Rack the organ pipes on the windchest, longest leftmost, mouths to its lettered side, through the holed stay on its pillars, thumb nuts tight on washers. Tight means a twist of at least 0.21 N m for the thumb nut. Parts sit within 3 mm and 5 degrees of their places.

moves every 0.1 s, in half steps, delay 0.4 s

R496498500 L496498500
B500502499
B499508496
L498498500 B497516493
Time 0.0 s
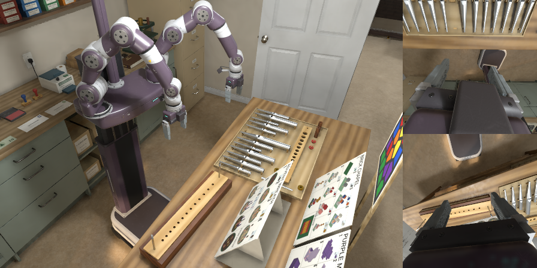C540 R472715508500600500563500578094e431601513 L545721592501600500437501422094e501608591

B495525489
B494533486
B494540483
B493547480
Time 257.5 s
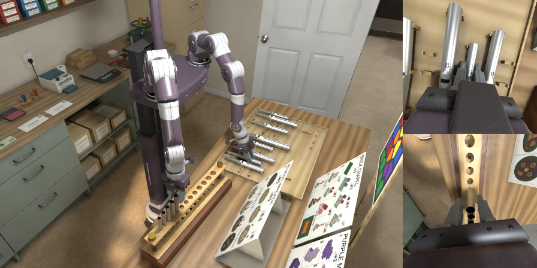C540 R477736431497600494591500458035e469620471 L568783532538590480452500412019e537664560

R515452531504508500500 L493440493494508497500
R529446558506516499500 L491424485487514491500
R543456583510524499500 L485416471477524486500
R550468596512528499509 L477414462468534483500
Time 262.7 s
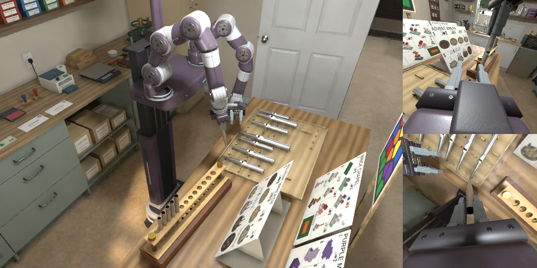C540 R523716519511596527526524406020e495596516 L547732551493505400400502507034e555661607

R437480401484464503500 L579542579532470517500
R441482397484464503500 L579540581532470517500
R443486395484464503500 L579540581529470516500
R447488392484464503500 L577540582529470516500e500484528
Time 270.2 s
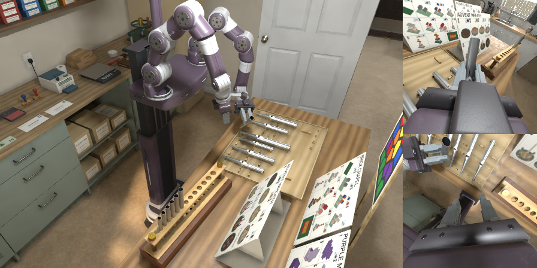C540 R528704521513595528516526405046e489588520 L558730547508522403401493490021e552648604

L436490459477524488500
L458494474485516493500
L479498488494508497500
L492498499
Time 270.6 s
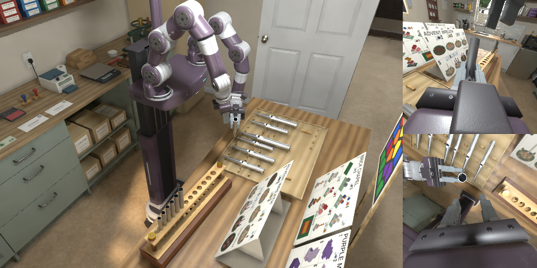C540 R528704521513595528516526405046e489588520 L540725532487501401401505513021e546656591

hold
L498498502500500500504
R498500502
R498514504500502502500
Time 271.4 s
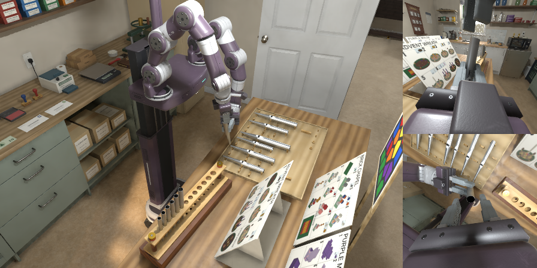C540 R528704521513595529516526405046e490589520 L531723525475491404404513524021e542661585

R505530512500500500463
R503516506
hold
hold
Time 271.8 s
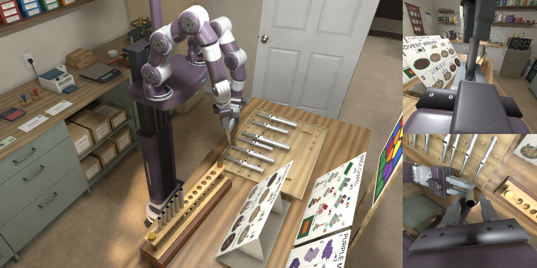C540 R528713524512595530515528405046e497595519 L531723525475491404404513524021e542661585

L498496502498500500515
L498498502
hold
hold
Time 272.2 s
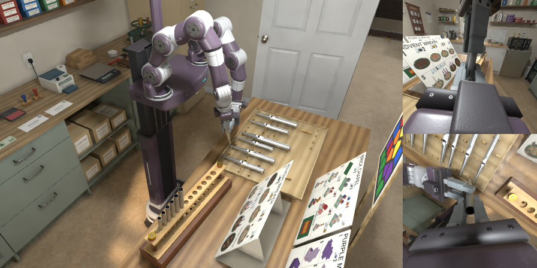C540 R529716524512595529515528405022e498597518 L531724525475491404404513524021e542661585

L498498504
L502500518
L507502536
L519508559504498502500
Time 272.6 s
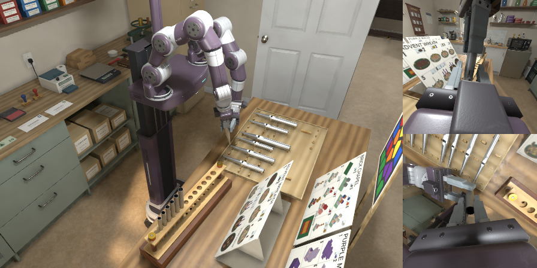C540 R529716524512595529515527405021e498597518 L531723525475490404404513524036e542661585

R496498502 L530516572508492503500
R487492493498496500500 L545532560519480510500
R474486480496492500500 L555546537530468518496
R454480460494484499500 L560552523538462521500
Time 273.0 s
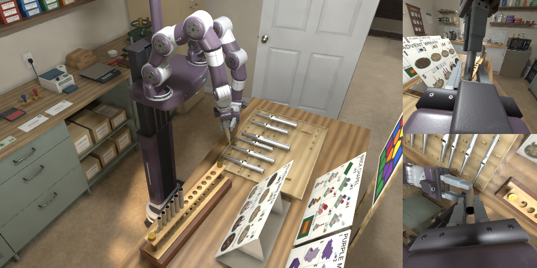C540 R529716524512595529515528405021e498597518 L532724530475491404404512523036e545661590

R439474443490476501500 L560554521540460521500
R432470428488470501500 L560554523540458521500
R431470422486468503500 L560556525540458521500
R432474416486466503500e473488488 L561556527540460521500e491472487
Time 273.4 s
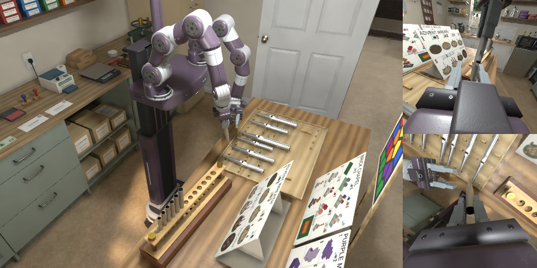C540 R526714522511595528519526405021e494594517 L542732541492505400400501508032e549660599

R438476411484464503500e460484477 L561554529540460521500
R442478407484462501500 L559554529542458520500
R444480405484462501500 L557554531542458520500
R447484402484462503500 L557554531540458521500
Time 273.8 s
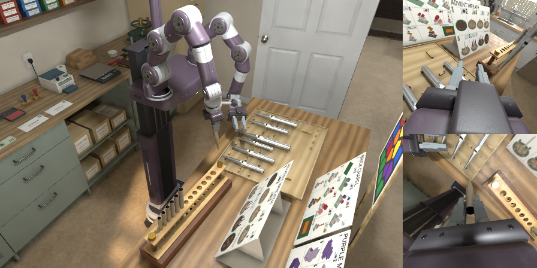C540 R514709509507597523536519409021e487590513 L554742545514529405402489482032e550657599

R451488400484464503500 L557552533540458521500
R457492397484466503500 L555552533542458522500
R459494397484466501500 L553550536542460520500
R459496397484468501500 L549546534540460521500
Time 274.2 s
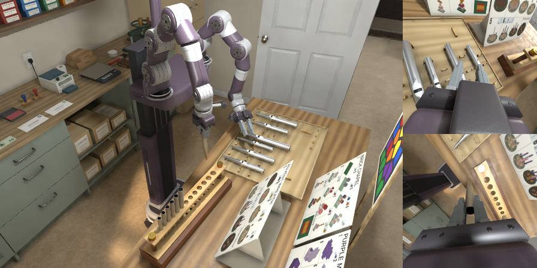C540 R501704487501599513562510422021e477588507 L568755551534559427416484448032e548651593

R461500399486470501500 L543540530536464519500
R465502403488474501500 L530530523527472514500
R472504412488476501500 L517518517517482509500
R478504436490482503500 L507508509508490505500
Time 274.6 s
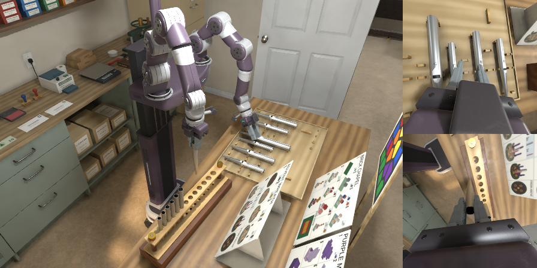C540 R493703468498600505577505437021e474589501 L578765557540579453433490426032e549650589

R486500459494490501500
R492498481496496500500
R498498496498498500500
hold
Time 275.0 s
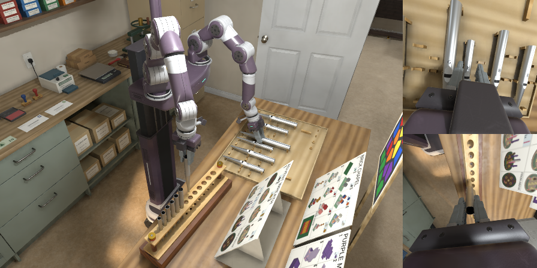C540 R486704446498600496589500455021e470594491 L586772562538590478451499413032e551653584

hold
R498496502
hold
L500498502
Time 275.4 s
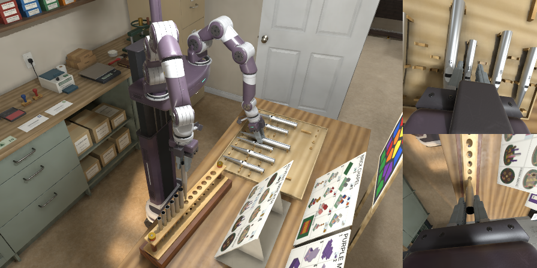C540 R484705442497600494591500458021e470595490 L585772562537591479452500412032e551653584

hold
L500498504
hold
hold
hold
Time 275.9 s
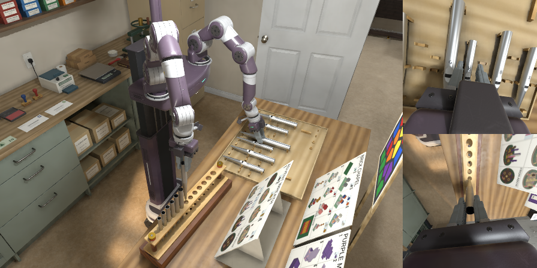C540 R484704442497600494591500458021e470595490 L586772562537590479452500412032e551653584

R500516504 L498514502
R500534504 L498530500
R500558504 L498540500
R498572502 L498540502
R498574502 L498534502
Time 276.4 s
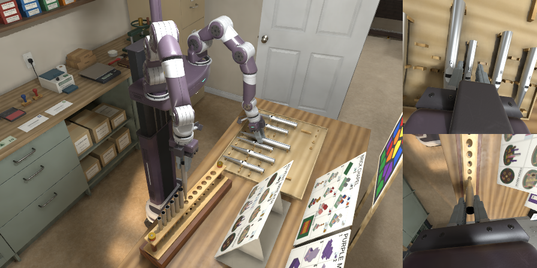C540 R484705442497600494591500458021e470596489 L586772562537590479452500412032e551654584

R498566502 L498524502
R498548504
R498530504 L498502504
R498520504
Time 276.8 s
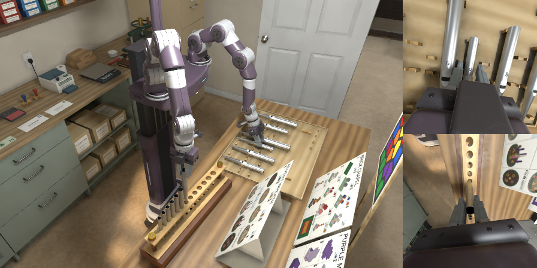C540 R485718442497600494591500458021e473604483 L586781562537591479452500412032e551662584

R498516504
R500508504
hold
R498498502
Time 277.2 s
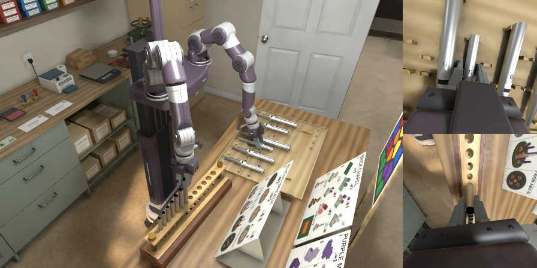C540 R484728442497600494591500458021e474610479 L585783562537591479452500412032e551664584

hold
hold
R498500504
R500504504500500500517 L498498502500500500482
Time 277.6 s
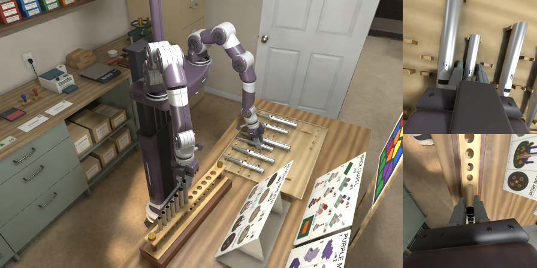C540 R485730442497600494591500458021e474611479 L586783562537590479452500412032e551664584

hold
hold
hold
R498494502 L500496502
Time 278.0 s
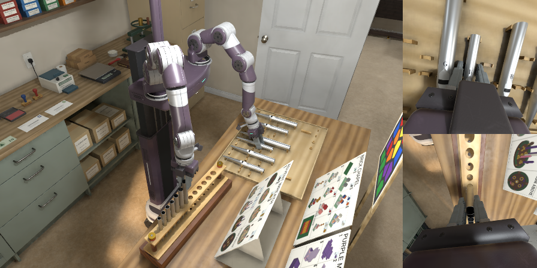C540 R485730442498600494591500458032e474612478 L585783562537591479452500412031e551664584

R498482504 L500482502
R501466508500502500500 L498464500
R512452527502510500500 L491442489494506497500
R525446552506518499500 L484426473487514491500
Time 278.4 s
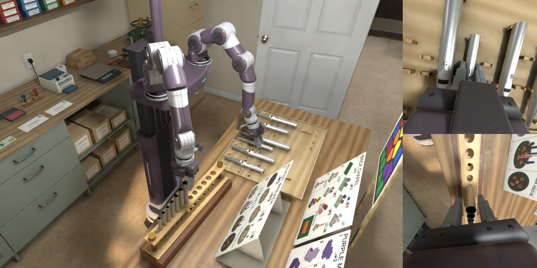C540 R485730442497600494591500458038e474612478 L585783562537591479452500412022e551663584

R537454577510526499500 L474420452477524486500
R546466592514532499508 L462420435469532485500
R553474600516534499500 L451422426464536481500
R553476602516534499500 L445422424462538481500
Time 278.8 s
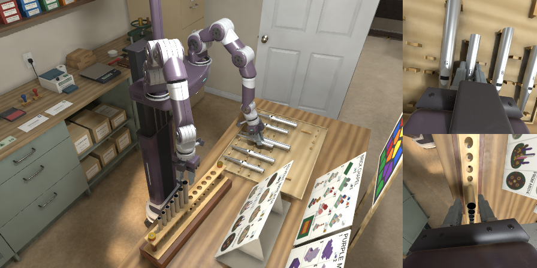C540 R487722447497600496588500452038e475605484 L584772559539588474448498415022e549654583

R551476602516536499500 L442422431460540479500
R551476600516536497500 L438422437460542479500
R553474600514536497500 L435426445460542479500
R553474602514534497500 L432430452460542479500
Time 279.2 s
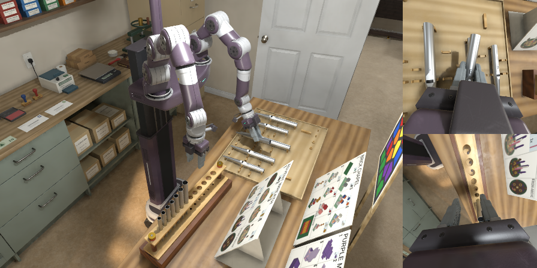C540 R498716466498600505574505433046e480598494 L575756544540574446428489431022e543645583

R553474602516534497500 L430436458458542480500
R553474600518536496500 L429440464458542480500
R555474598516536497500 L427444472460540479500
R553474598516534497500 L428448480460540479500
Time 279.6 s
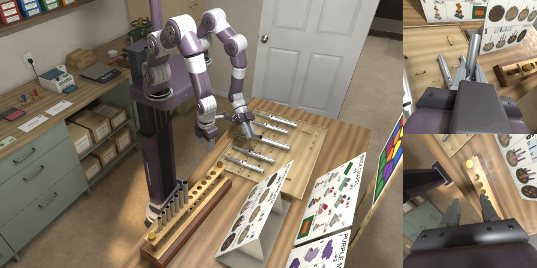C540 R507712484501599513557510418046e483594501 L563743534532554422412486455022e541643584

R548474594516532499500 L429458486460540479500
R545476584514530499500 L431464490460542477500
R534482563512524497500 L436474498462540479500
R522488542508516497500 L444482501466536483500
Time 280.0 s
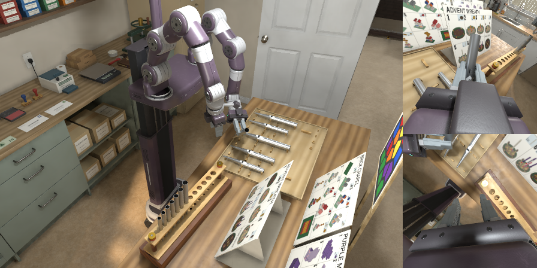C540 R520706506507597523533519407046e487590514 L547729526510523403401493488022e539648585

R510492521 L458488504475526486500
R503496508 L470492503483516489500
L484496501492508495500
hold
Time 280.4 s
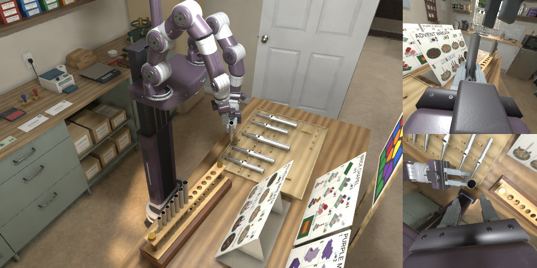C540 R527703519512595527517525405046e488588520 L535724525487500401401506513022e540655586

hold
hold
R497514506502500500500
R497528508 L498498502
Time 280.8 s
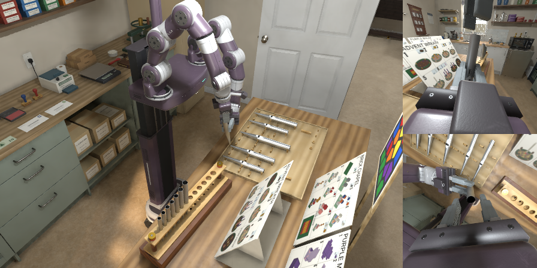C540 R528702520513595528516526405046e488588521 L530723525476491403403514522022e540660586

R499540510
R501544512
R503540514
R503530512500500498463
R501514508
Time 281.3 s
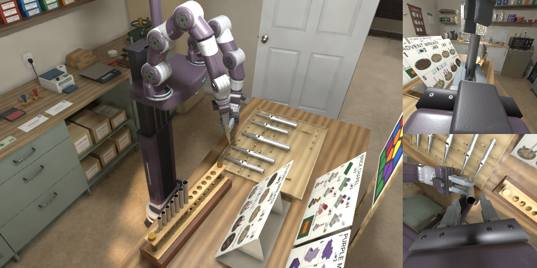C540 R527706521513595529516527405046e491591519 L530723525476491403403514522022e540660586

hold
hold
L498500502498500500515
L498500502
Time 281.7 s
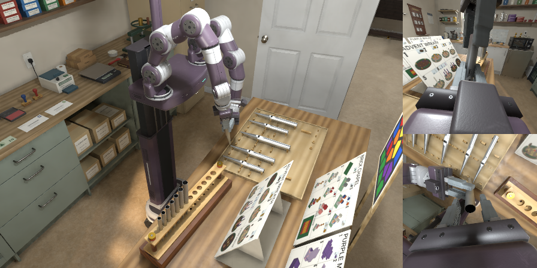C540 R528714523513595529516527405042e495595519 L531723525476491403403514522022e540660586

R500498502500500500500
hold
hold
hold
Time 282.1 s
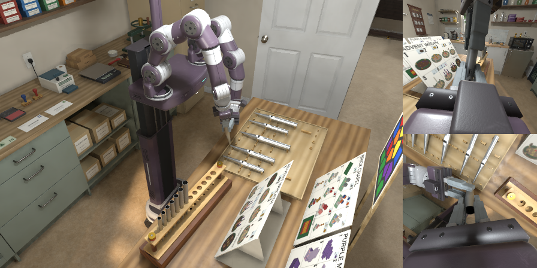C540 R528714524513595529516527405022e496596519 L531723525477490403403514522022e540661586

L498498502
L501498516
L507502534502500500500
L517508555504496502500
